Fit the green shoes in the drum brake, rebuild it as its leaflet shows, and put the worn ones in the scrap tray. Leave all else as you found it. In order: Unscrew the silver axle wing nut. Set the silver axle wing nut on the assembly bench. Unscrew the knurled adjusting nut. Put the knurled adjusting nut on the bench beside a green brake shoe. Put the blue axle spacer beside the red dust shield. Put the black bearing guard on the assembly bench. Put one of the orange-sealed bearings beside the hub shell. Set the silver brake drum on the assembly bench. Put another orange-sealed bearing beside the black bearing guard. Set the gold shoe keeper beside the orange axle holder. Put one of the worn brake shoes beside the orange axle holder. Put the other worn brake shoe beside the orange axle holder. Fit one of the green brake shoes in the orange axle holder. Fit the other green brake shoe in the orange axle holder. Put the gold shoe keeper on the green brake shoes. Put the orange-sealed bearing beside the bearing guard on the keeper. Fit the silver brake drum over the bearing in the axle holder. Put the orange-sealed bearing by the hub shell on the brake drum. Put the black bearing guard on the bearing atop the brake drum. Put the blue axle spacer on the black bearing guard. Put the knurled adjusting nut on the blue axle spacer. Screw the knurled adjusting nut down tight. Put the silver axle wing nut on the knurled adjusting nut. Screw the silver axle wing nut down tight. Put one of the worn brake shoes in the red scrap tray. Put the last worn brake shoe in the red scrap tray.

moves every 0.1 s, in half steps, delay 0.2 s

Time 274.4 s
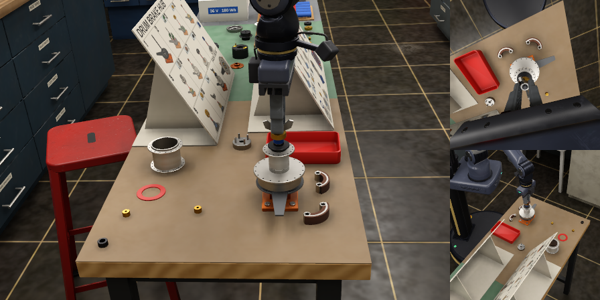C529 R513607457499600499480498402023e579502429

hold
R502500501
hold
hold
R501498498500490500500
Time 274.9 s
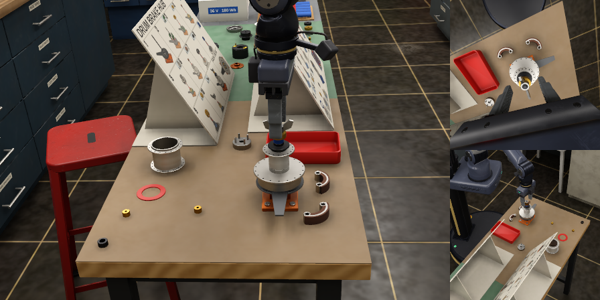C529 R513607457500600498480498402057e579502430

R501498498502448501500
R502500501501408503500
R502500501501394503500
R502500501501390503500
R501500498502390501500
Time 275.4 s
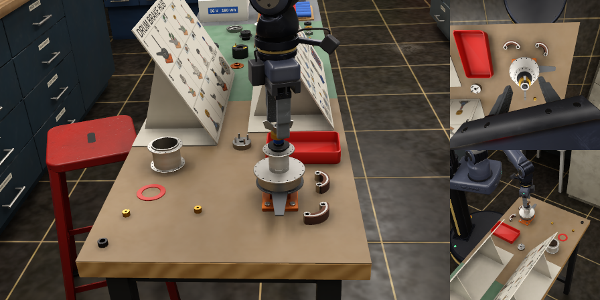C529 R513607457499600498538498407057e579502430

R500498500502390501500
R500498500501390503500
R502500501501390503500
R502500501502390501500
R502500501502388501500
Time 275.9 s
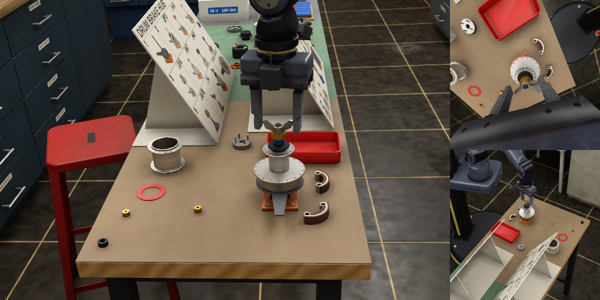C529 R513607457499600498599501486057e579502429

R502500501501390503500
R503498499501390503500
R501498498502388501500
R500500500502390501500
R500500500502392501500
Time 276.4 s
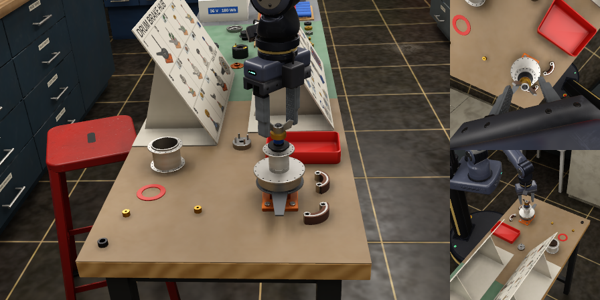C529 R513607457499600498560502580057e579502429

R502500501501390503500
R502500501501390503500
R502498501502390501500
R500498500502390501500
R501500498501388503500
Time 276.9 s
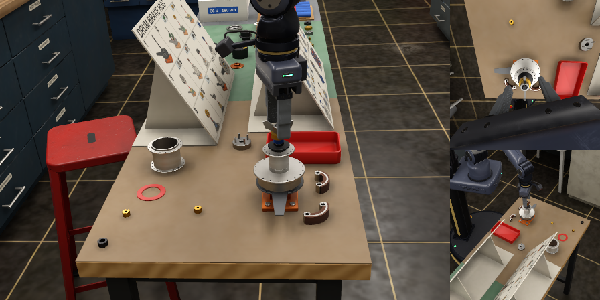C529 R513607457499600498461501592057e579502430

R503500499501390503500
R502498501502392501500
R500498500502392501500
R500500500501388503500
R502500501501388503500
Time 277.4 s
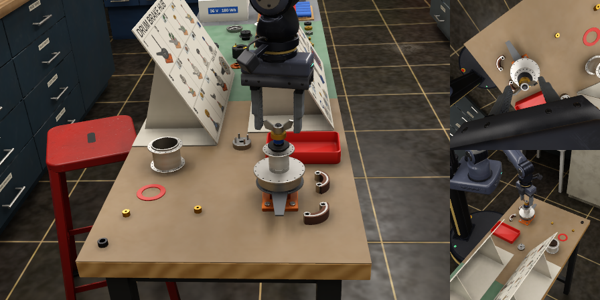C529 R513607457500600498401500511057e579502430

R502500501501392503500
R501500498501390503500
R503500499502400501460
R502498501502440501460
R500498500500482500460
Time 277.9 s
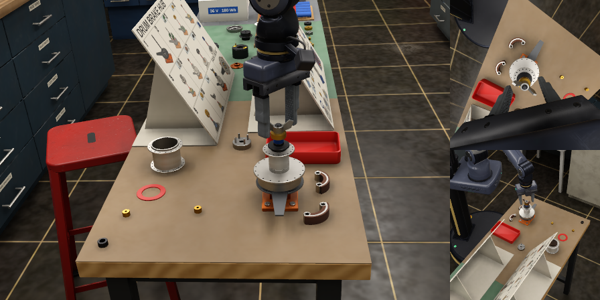C529 R513607457500600498440498420053e579502430

R500498500500498500460
R502500501500502500465
hold
hold
hold
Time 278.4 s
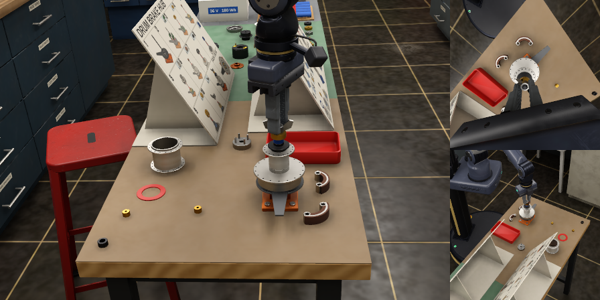C529 R513607457500600498446498416016e579502430

R500500500500510500500
R500500500500554500500
R500500500498596499500
R500500500498612499500
R501500498498616499500
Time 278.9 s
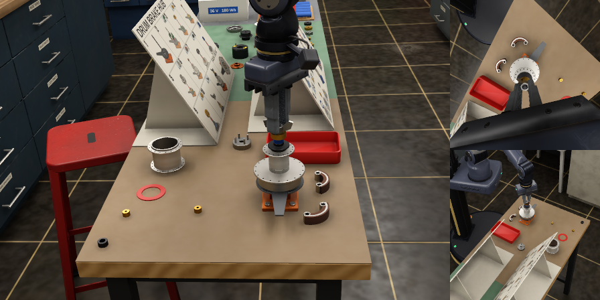C529 R513607457500600498418499442016e579502430

R501500498499614497500
R501500498497614497500
R500500500498614499500
R500500500498616499500
R500500500496616499500
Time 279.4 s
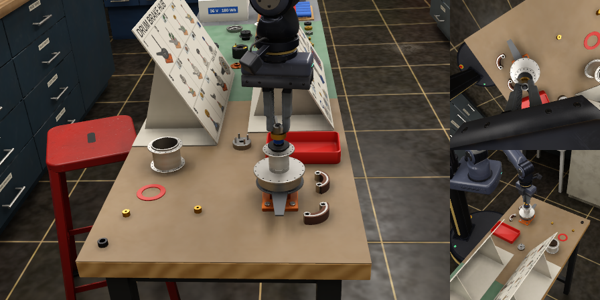C529 R513607457499600498411500546016e579502430

R500500500496614499500
R500500500499616497500
R500500500499614497500
R500500500496614499500
R500500500496616499500
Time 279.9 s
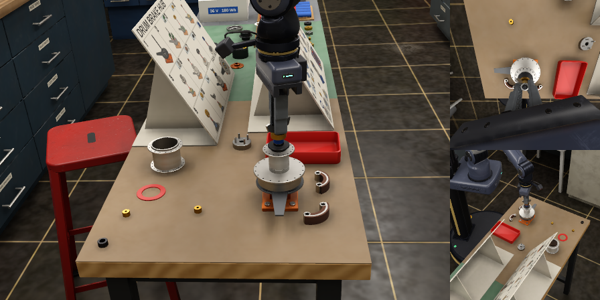C529 R513607457500600499491501600016e579502429

R500500500498616499500
R500500500498618499500
R500500500498614499500
R500500500498616499500
R500500500496614499500
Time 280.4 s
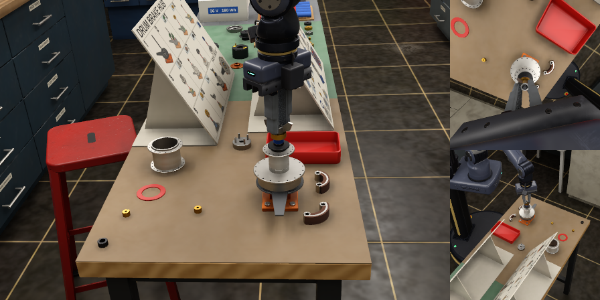C529 R513607457499600498590501543016e579502429

R500500500496608499500
R500500500498578499500
R500500500500552500500
R500500500500542500500
R500500500498540499500
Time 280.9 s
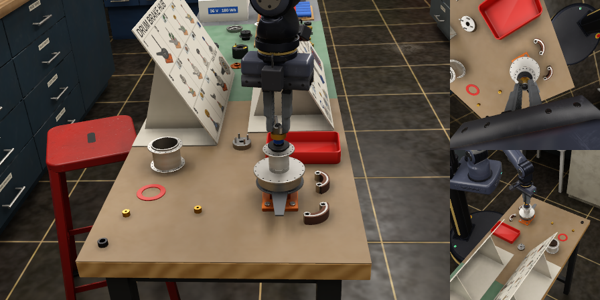C529 R513607457499600498592500462016e579502430

R500500500498540499500
R500500500500538500500
R500500500500522500500
R502500501500508500500
hold
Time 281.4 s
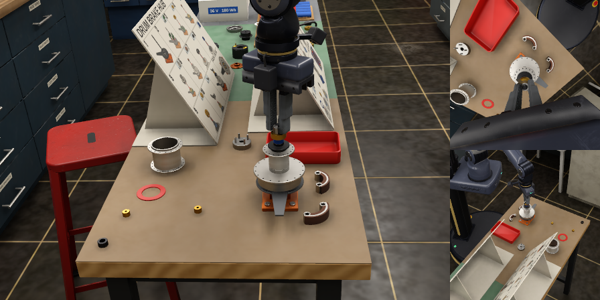C529 R513607457499600498577499436016e579502430

hold
R502500501500502500512
hold
hold
R500498500500502500500
R500496500
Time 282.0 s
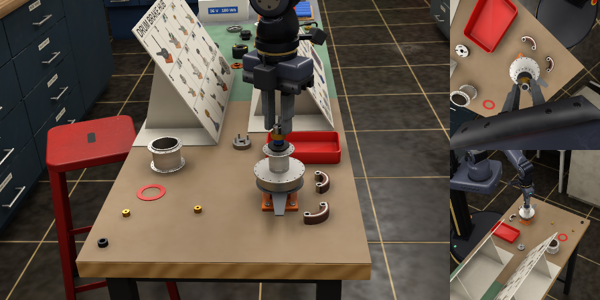C529 R513608457499600498576499435028e579502430

R500484500
R502468501500502500540
R510456502499506502540
R519454505497518503540
R536470511492546510535
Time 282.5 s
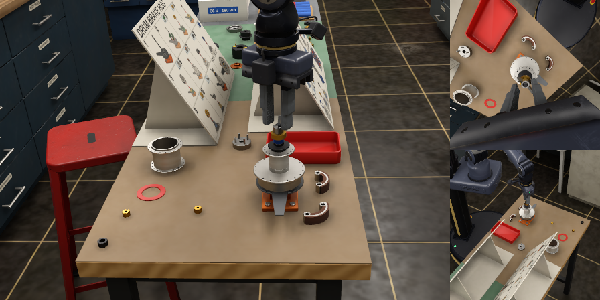C529 R513603457499600498575499433032e582501429

R551490517490570516500
R555502520491582520500
R552512521492584521500
R550526520495576519500
R543546518498560516500
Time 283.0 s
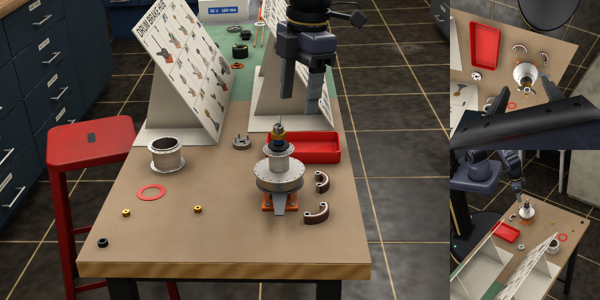C529 R524598461484599495527500404072e597495426

R531578514501534509500
R520604509
R509606505500500500500
R502594501
R501566498
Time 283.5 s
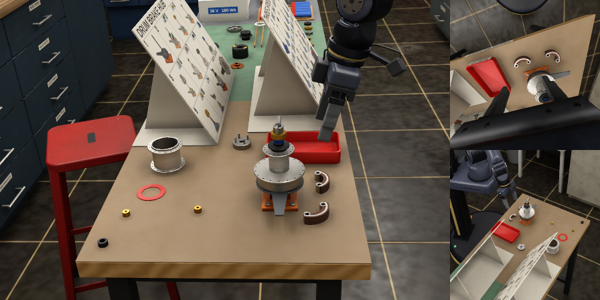C529 R533615465474597502490500400072e595496429

R501538498
R502514501
R502504501
hold
hold
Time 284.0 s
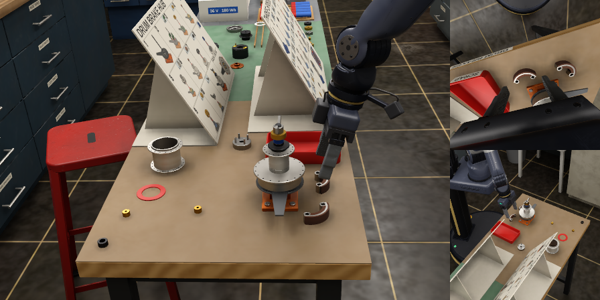C529 R534631465474597502491500400072e585502437

R500510500
R498524499
R498534499
R500538500
R500530500
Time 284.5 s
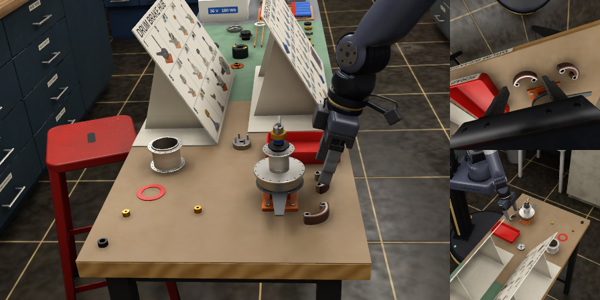C529 R533636465474597502491500400072e581504440

R500518500
hold
hold
hold
R503500499500500500460
R503500499500500500460
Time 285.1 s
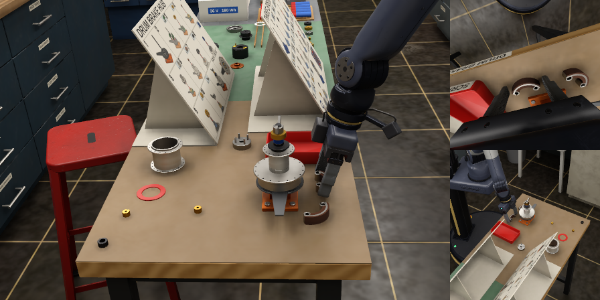C529 R533641465474597502491500400072e578507442

R500500500500500500460
R500500500500500500460
R500500500500500500490
R500500500500500500490
R500500500500500500490
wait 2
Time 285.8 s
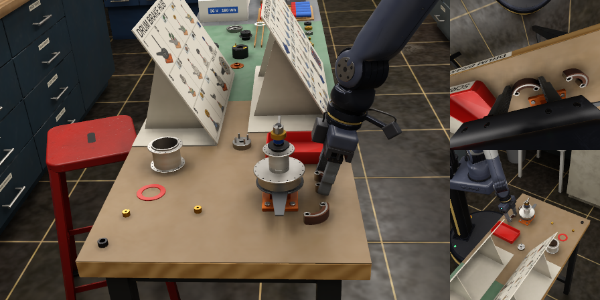C529 R533641465474597502491500400059e578507442

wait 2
R501486498
R500470500
R499448508
R496436516500494500500
R497450514500464500500
R499476508500430500500
R497488508500412500500
